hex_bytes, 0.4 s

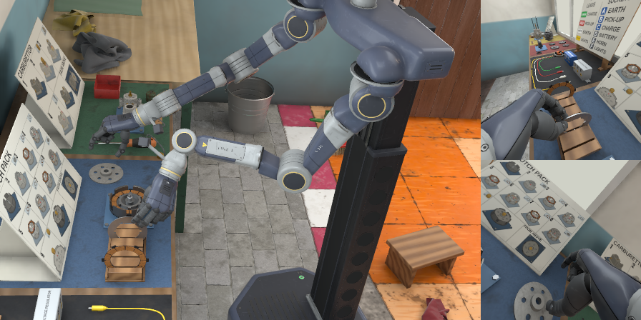R -295 1140 1570, -38 92 -10, -89 -40 -23, 47, tips 15 4 124, 15 89 124, 6 44 74, -10 40 66, -21 39 60. L -156 1129 1258, -51 86 -4, -9 0 100, 0, tips 15 -41 124, 23 -53 125, 6 -52 125, -10 -41 62, -21 -40 56. Base. Camera 1233, 6 59 81, 99 -10 0

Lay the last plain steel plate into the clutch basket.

80080080080080080081080080080080080080080080080080080080080080080085480077F800800800FFF8008008008008008008008008008018007E28017FE7F3800800800
